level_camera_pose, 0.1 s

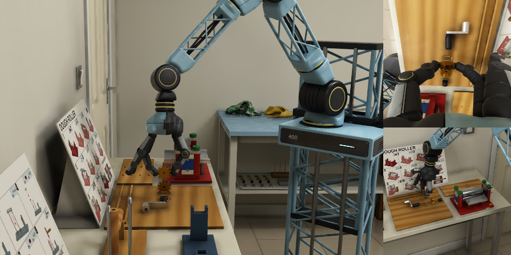R -76 440 1422, 1 98 -21, -100 -1 -6, 35, tips 0 -30 175, 30 104 173, 0 28 177, -30 99 175. Base. Camera 1404, 0 21 98, 100 -2 0
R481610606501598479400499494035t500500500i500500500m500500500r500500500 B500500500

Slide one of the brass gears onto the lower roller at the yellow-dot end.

R481598608501598479400500494020t500516495i500504497m500474491r500497501
